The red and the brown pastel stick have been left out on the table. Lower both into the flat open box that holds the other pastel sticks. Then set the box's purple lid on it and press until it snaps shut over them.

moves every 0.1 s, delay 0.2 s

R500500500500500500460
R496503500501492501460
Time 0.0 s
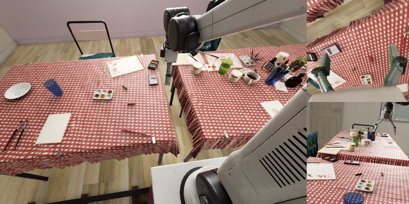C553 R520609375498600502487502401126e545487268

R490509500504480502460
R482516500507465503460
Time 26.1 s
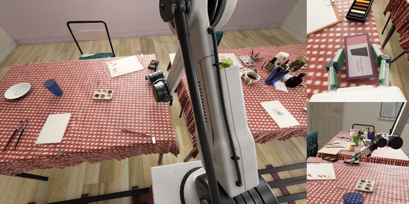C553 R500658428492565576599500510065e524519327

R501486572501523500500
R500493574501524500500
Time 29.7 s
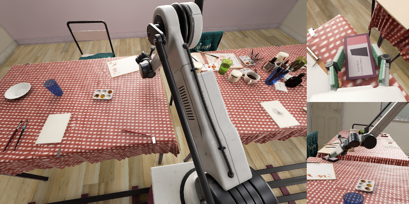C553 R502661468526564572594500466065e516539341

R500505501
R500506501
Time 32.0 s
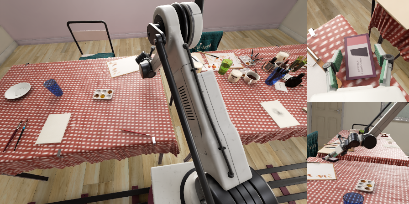C553 R502661468526565572594500466082e516539341

R497471493500500500540
R494455483500500500540
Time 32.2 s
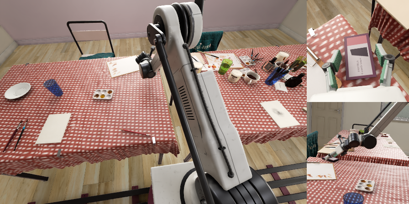C553 R502661468526565572594500466082e516539340

R490445474500500500540
R488441466500500500531
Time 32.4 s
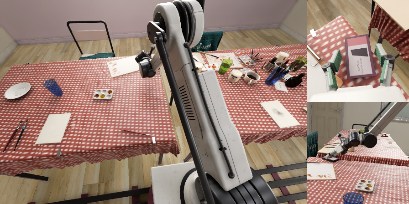C553 R501656467526565572594500466089e517534337

R487443463
R488453467
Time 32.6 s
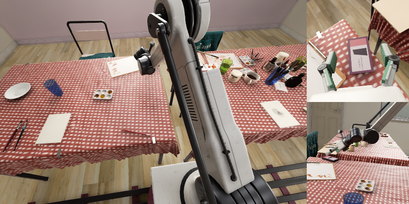C553 R500647463526565572594500466115e517526331

R491465474
R494479485
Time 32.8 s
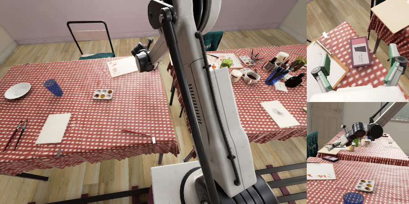C553 R497638457526565571594500466126e518519325

R497489493
hold
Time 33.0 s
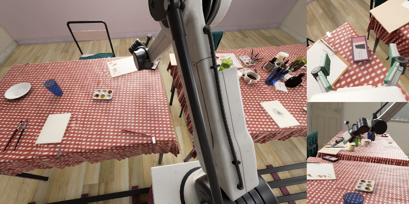C553 R496633453526565572594500466126e518516321

hold
hold
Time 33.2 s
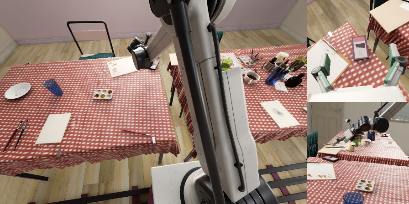C553 R496631452526565572594500466126e518515320

hold
hold
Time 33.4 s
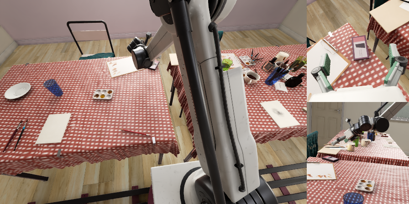C553 R496631452526565572594500466126e518515320

hold
hold
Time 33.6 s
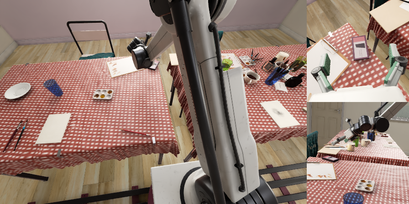C553 R496631452526565572594500466126e518515320

hold
hold
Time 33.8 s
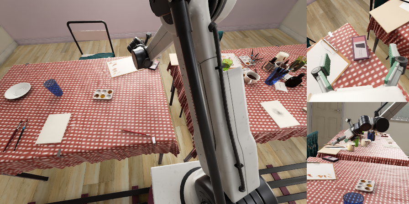C553 R496631452526565572594500466126e518515320

hold
hold
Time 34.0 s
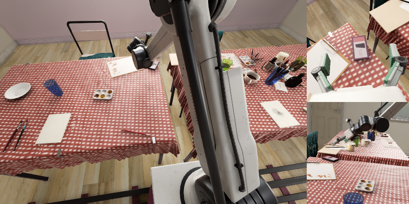C553 R496631452526565572594500466126e518515320

done
